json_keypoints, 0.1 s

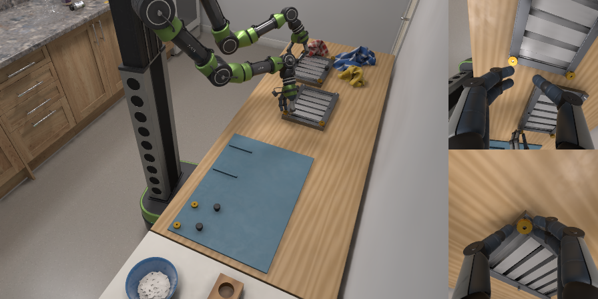R 549 102 909, 0 0 -100, -59 81 0, 32, tips 0 -25 145, 12 24 147, -12 24 147. L 541 477 997, 0 -1 -100, 100 -4 0, 30, tips 0 24 145, 12 -23 146, -12 -23 147. Base. Camera 609 -1236 1904, -19 69 -69, 96 27 0
{"right": {"points": [549.2, 102.2, 1029.0, 564.1, 81.2, 909.0, 533.7, 123.2, 909.1], "thumb": [0.0, -24.7, 145.5], "index": [11.5, 24.4, 146.6], "middle": [-11.5, 24.3, 147.0]}, "left": {"points": [541.0, 477.4, 1117.1, 566.0, 475.6, 997.1, 516.3, 477.6, 997.0], "thumb": [0.0, 24.0, 145.4], "index": [11.5, -22.7, 146.5], "middle": [-11.5, -23.0, 146.6]}, "base": [0.0, 0.0, 0.000]}

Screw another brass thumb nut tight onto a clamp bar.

{"right": {"points": [545.7, 93.7, 1050.1, 560.9, 72.3, 930.1, 529.9, 115.1, 930.2], "thumb": [0.0, -24.9, 145.8], "index": [11.5, 24.1, 146.5], "middle": [-11.5, 25.3, 147.0]}, "left": {"points": [541.1, 477.5, 1117.1, 566.1, 475.6, 997.2, 516.3, 477.6, 997.1], "thumb": [0.0, 23.4, 145.4], "index": [11.5, -22.3, 146.4], "middle": [-11.5, -23.1, 146.5]}, "base": [0.0, -0.1, 0.000]}
